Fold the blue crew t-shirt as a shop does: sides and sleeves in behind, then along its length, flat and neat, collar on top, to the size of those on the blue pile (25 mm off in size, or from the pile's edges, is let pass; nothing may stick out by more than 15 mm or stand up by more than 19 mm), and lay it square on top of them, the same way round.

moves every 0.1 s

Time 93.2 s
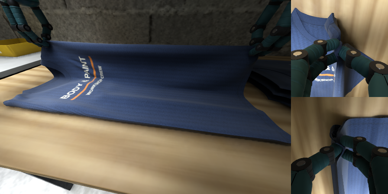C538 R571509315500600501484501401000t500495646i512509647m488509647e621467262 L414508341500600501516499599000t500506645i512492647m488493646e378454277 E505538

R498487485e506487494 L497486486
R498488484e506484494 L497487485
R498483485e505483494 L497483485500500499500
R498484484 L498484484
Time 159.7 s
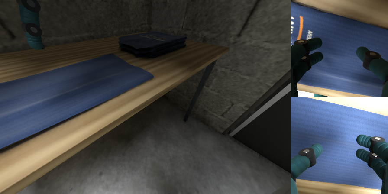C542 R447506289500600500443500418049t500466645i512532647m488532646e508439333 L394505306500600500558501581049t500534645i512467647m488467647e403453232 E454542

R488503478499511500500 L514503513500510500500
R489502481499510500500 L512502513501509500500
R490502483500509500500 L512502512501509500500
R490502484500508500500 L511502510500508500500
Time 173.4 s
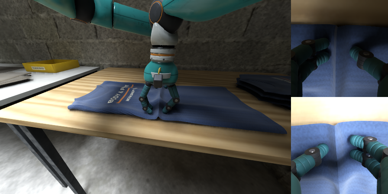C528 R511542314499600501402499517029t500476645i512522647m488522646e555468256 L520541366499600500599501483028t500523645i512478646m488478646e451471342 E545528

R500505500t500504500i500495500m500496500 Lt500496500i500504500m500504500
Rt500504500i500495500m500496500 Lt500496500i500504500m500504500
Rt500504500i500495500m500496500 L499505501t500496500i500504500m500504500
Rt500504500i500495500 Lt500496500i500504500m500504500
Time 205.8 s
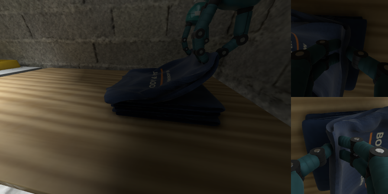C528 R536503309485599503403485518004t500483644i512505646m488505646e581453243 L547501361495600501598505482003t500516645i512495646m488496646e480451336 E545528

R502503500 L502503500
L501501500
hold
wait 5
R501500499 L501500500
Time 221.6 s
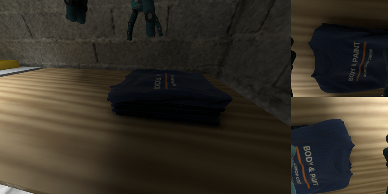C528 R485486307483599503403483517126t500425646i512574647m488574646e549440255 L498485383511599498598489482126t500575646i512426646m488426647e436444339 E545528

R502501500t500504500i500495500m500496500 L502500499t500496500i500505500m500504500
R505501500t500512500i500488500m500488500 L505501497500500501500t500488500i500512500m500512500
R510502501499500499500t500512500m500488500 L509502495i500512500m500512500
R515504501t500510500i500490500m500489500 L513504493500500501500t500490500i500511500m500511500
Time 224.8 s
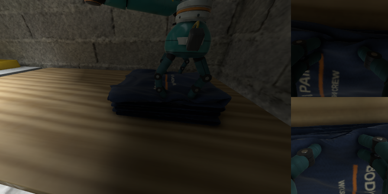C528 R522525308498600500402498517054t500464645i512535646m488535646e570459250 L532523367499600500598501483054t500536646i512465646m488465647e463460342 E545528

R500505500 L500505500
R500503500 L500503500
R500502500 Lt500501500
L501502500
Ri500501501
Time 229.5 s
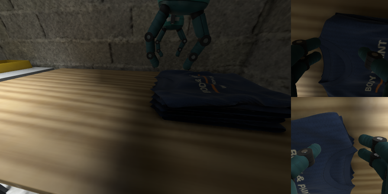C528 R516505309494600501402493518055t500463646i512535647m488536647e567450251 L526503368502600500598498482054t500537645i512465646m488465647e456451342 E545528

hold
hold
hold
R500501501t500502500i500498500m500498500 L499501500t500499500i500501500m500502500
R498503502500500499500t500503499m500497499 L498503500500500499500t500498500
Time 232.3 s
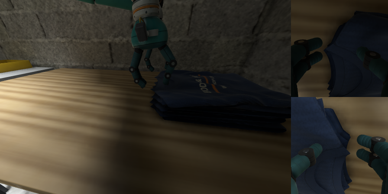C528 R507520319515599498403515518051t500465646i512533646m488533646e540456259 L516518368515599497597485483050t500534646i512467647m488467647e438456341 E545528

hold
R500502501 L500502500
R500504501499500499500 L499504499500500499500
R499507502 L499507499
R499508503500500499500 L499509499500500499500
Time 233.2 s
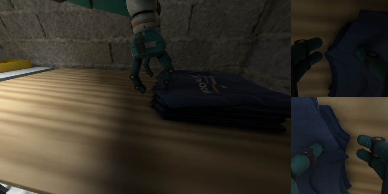C528 R507526321518598497403518517051t500465646i512533646m488533646e534461259 L515525367518598497597482483050t500534646i512467647m488467647e436458341 E545528

R499507503 L499508499
R500505502 L500506499
hold
hold
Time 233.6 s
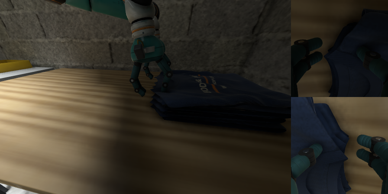C528 R507528322518598497403519517051t500465646i512533646m488533646e532462259 L515527366519598497597481483050t500534646i512467647m488467647e436459341 E545528

Rt500501499 L499502500499500500500
hold
hold
Rt500504500i500496500m500496500 Lt500496500i500505500m500504500
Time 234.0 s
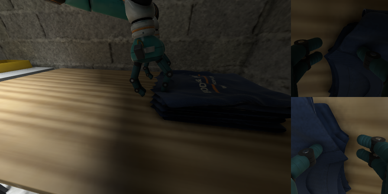C528 R507528322519598497403519517050t500466645i512533646m488533646e532462259 L515527366519598496597480483050t500535646i512467647m488467647e435459341 E545528

Rt500505500 Lt500495500m500505500
Ri500496500m500495500 Lt500495500i500505500m500505500
Rt500505500i500496500m500495500 Lt500495500i500505500m500505500
Rt500505500i500496500m500495500 Lt500495500i500506500m500505500
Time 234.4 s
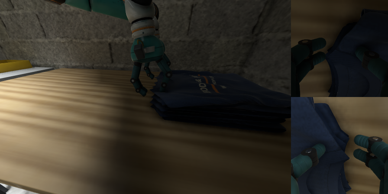C528 R507528322518598497403519517041t500470645i512529646m488528646e532462259 L515527366519598496597480483043t500532646i512473647m488472647e435459341 E545528

Ri500496500m500496500 Lt500494500m500506500
Rt500505500i500496500m500496500 Lt500499500i500506500m500505500
Rt500505500i500496500m500496500 Li500506500m500506500
Rt500505500i500496500m500496500 Li500506500m500506500
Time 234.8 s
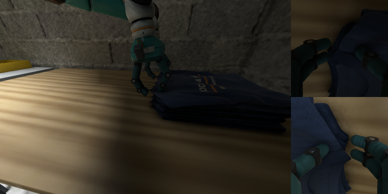C528 R507528322518598497403519517030t500476645i512524646m488523646e532462259 L515527366520598496596480483036t500532646i512480647m488479647e435459341 E545528

Rt500505500i500496500m500496500 Li500506500m500506500
Rt500505500i500496500m500496500 Li500506500m500506500
Rt500505500i500496500m500496500 Li500506500m500506500
Rt500505500i500496500m500496500 Li500506500m500506500
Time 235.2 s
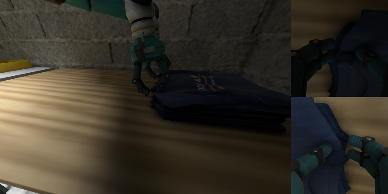C528 R507528322519598497403519517022t500480646i512519646m488519646e532462259 L515527366519598496597480483029t500532646i512487647m488485647e435459341 E545528

Rt500506499i500496500m500496500 Li500506500m500506500
Rt500506499i500496500m500496500 Li500506500m500506500
Rt500506499i500496500m500496500 Li500506499m500507499
Rt500505500i500496500m500496500 Li500506500m500508499
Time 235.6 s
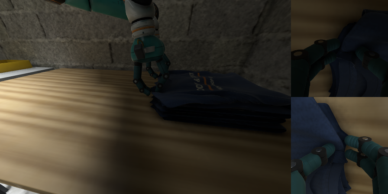C528 R507528322519598497403519517014t500485645i512515646m488515646e532462259 L515527366519598496597480483025t500533646i512493647m488488648e435459341 E545528

Rt500505500i500496500m500495500 Li500506500m500508499
Rt500505500i500496500m500495500 Li500505500m500508499
Rt500506499i500496500m500495500 Li500504500m500508499
Rt500506499i500496500m500495500 Lm500509498
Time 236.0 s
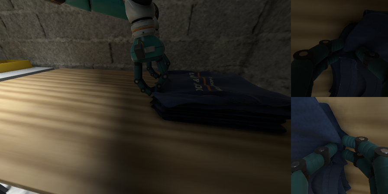C528 R507528322519598497403519517004t500489646i512511646m488510647e532462259 L514527366519598496597481483020t500533646i512499647m488492648e435459341 E545528

Rt500506499i500496500m500495500 Lt500489498i500507497m500510496
Rt500506500i500496501m500499500 Lt500479494i500513493m500516492
Rt500506499i500496500m500500499 Lt500472490i500518489m500520488
Rt500501499i500495500 Lt500478492m500517491
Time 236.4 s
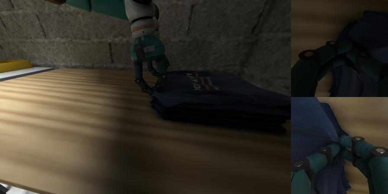C528 R507528322519598497403519517000t500492647i512507647m488509647e532462259 L515527366519598496597481483000t500517642i512510641m488504643e436459341 E545528

Ri500494499 Lt500490497i500504498m500510496
Ri500494500 Lt500497500i500498502m500505499
R500502500t500507498i500496498m500497499 Lt500498500i500497502
Rt500509497m500496499 Li500498501
R501502500t500508497 L501501500t500496499
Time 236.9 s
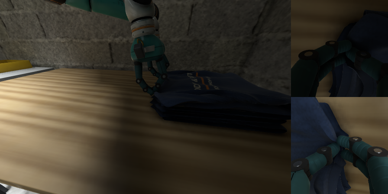C528 R507528322519598497403519517000t500492646i512505647m488509646e532462259 L515527366519598496597481483000t500518643i512508643m488504644e436459341 E545528

R502502500 L502501500
R503502500i500496498 L503500500
R503502500 L503500500
R503502500 L503500500
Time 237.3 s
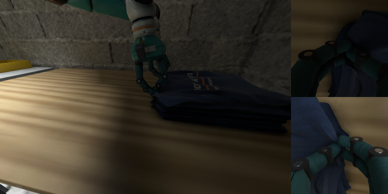C528 R507528322518598497403519517000t500493645i512505647m488509647e533462259 L516527366519598496597481483000t500518643i512508643m488504645e437460341 E545528

R504502500 L502500500
R504502499 L502500500
R504502499 L503500500
R504502500t500505498i500495498 L503500500
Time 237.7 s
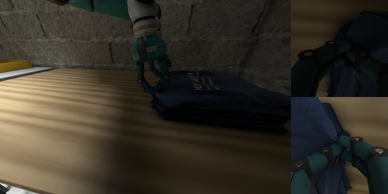C528 R508528321518598497403519517000t500494645i512506647m488507646e534462259 L517527366519598496597481483000t500518643i512508643m488504645e437460341 E545528

R504501500t500506498m500497499 L502500500
R504501500t500507497i500493497m500496498 L502500499
R504502500t500507497m500495498 L503500499
R504502500t500508496i500492496
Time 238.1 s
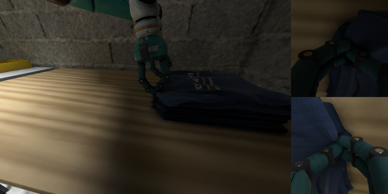C528 R509528321518598497403519517000t500495645i512506647m488507646e535462259 L518527366519598496597481483000t500518643i512508643m488504645e438460342 E545528

R504501500i500491496m500494497 L502500500
R503501499t500509496m500493497 L503500500
R503501499t500510495i500490496
Rt500511495m500492497
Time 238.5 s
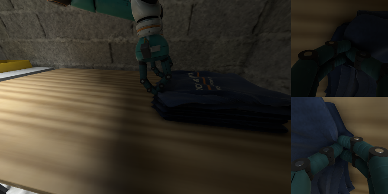C528 R510528321518598497403519517000t500496644i512505647m488507646e537462259 L518527366519598496597481483000t500518643i512508643m488504645e439460342 E545528

Rt500511494i500489495m500492496
Rt500512494i500489495m500491496
Rt500510495i500490495m500491496
Ri500490495m500492497
Rt500510494m500492496
Rt500511494i500488494m500491496
Rt500512493m500490495
Ri500487494
Rt500513492i500487493m500489495
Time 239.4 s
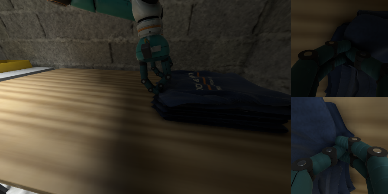C528 R511528321518598497403519517000t500500643i512502646m488503645e537462259 L518527366519598496597481483000t500518643i512508643m488504645e439460342 E545528

Rm500490495 L501500500m500504498
R500500500t500502497i500497497m500499498 L501499500t500501500i500490503m500494501
R500498500t500484502i500517501m500515501 L500497500t500510502i500472505m500481502
R500496500500500501500t500471503i500531501m500522502 L500495500501500501500t500517502i500461504m500469502
R500494500t500472504i500529502m500529503 L500493500501500502500
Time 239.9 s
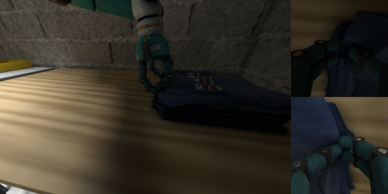C528 R510527321518598497403519517000t500495642i512507645m488509644e537461259 L518526366519598496597481483011t500522644i512493646m488495646e439460342 E545528

R500492500500500502500t500476502i500521501 L500493500500500502500i500479500m500478501
R499492500501500502500 L499492500500500502500i500491499m500487500
R499493500501500502500e505492500 L500492500500500502500
R500493501500500502500 L500492500500500502500
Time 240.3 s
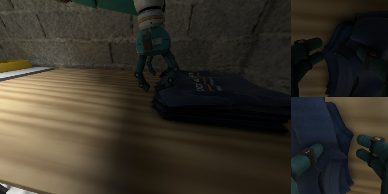C528 R510524321516599498403516517049t500467646i512533647m488533647e539459259 L518522366516599497597484482049t500534645i512467647m488469647e440458342 E545528

R500495500 L500495500i500499500
R500497500500500501500 L500497500500500501500m500499500
R501498499500500501500 L501498500
R503499498500500502500 L504499500501500502500
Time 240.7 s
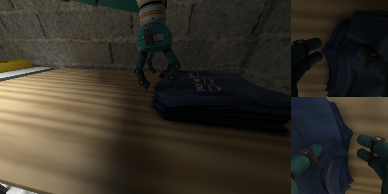C528 R510522321514599498403514518052t500465646i512534647m488534647e540458259 L518520366514599497597486483051t500534645i512466647m488467647e441458342 E545528

R506500497500500503500 L507500499501500503500
R509500497501500503500 L510500499501500503500
R511500496501500504500 L511501499501500504500
R512500495501500505500 L512500499501500504500
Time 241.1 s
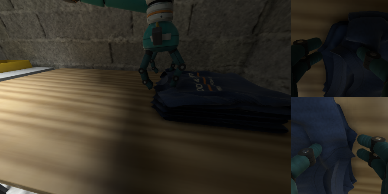C528 R513522320510599499402510518052t500465646i512534647m488534647e548458258 L521520365510600499598490482051t500534645i512466647m488466647e447458342 E545528

R513500495500500505500 L513500498501500505500
R512501495500500505500 L513500498501500505500
R511500495501500504500 L512500499501500504500t500501500
R510500496501500504500 L510500499500500504500
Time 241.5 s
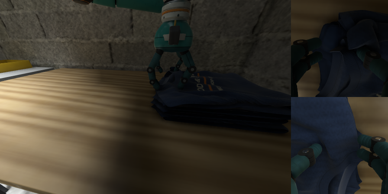C528 R519522317502600500402502518052t500465646i512534647m488534647e558458255 L527520365502600500598498482051t500534645i512466647m488466647e455459342 E545528

R507500497500500503500 L508500499500500503500
R504500498500500502500 L505501499
L502501500501500501500
hold
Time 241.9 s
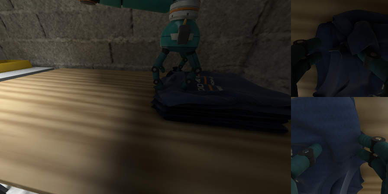C528 R521522317499600500402499518052t500465646i512534647m488534647e562459254 L529520364499600500598501482051t500534645i512466647m488466647e459459342 E545528

L500500500500500500500t500501501
R501500500
Lt500502501
R500502500 L500501500
R499504500 L500502500
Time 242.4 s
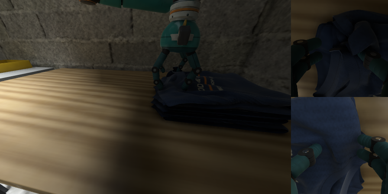C528 R521522317499600500402499518052t500465646i512534647m488534647e562459254 L529520364499600500598501483052t500535646i512466647m488466647e459459342 E545528

R499506500 L500503500t500501500
R499507500 L500504500
R499506500 L500504500
R499504501 L500503500
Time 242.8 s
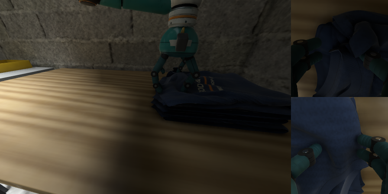C528 R520525317499600500402499518052t500465646i512534647m488534647e562461254 L529522364499600500598501483051t500535646i512466647m488466647e459460342 E545528

L500502500
R500501500 Lt500501500
Lt500501499
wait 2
Rt500505500i500495500m500495500 Lt500497500i500504500m500505500
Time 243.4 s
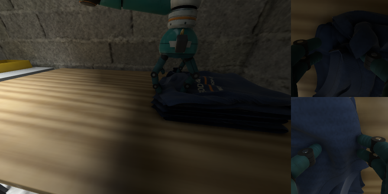C528 R520525317499600500402499518052t500465646i512534647m488534647e561461254 L529522364499600500598501483051t500535645i512466647m488467647e459460342 E545528

Rm500494500 Lt500496501i500505500
Rt500506500i500495500 Lt500496501i500505500m500505500
Rt500506500i500494500m500494500 Lt500496501i500505500m500505500
Rt500506500i500494500m500494500 Lt500495500i500505500m500506500
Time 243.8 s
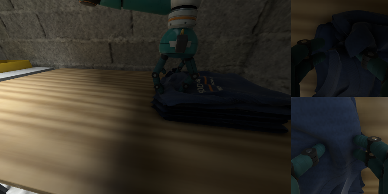C528 R520525317499600500402499518041t500470646i512528647m488528647e561461254 L529522364499600500598501483042t500531646i512471647m488472647e459460342 E545528

Rt500506500i500494500m500494500 Lt500495500i500505500m500506500
Rt500506500i500494500m500494500 Lt500495500i500505500m500506500
Rt500506500i500494500m500494500 Lt500495500i500505500m500506500
Rt500506500i500494500m500494500 Lt500495500i500505500m500506500
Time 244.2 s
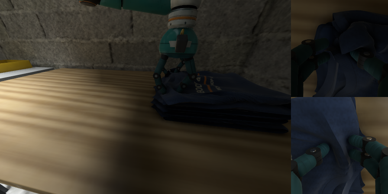C528 R520525317499600500402499518026t500477646i512521647m488520647e561461254 L529522364499600500598501482028t500524645i512478647m488479647e459460342 E545528

Rt500507500i500494500m500494500 Lt500495500i500505500m500506500
Rt500507499i500494499m500494499 Lt500495500i500505500m500506500
Rt500507499i500494499m500494499 Lt500495500i500505500m500506500
Rt500507500i500494500m500494500 Lt500495500i500505500m500506500
